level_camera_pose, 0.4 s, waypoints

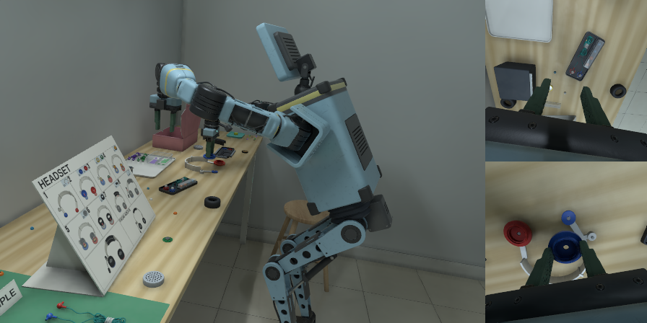R -101 501 1666, 0 100 0, -19 0 -98, 43. L -266 346 1430, 0 100 0, 96 0 -28, 50. Base. Camera 586, 3 30 95, 99 -10 0
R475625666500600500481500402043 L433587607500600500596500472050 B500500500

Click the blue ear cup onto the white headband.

R476628662499600499488499401033 L431589603500600500600500494050
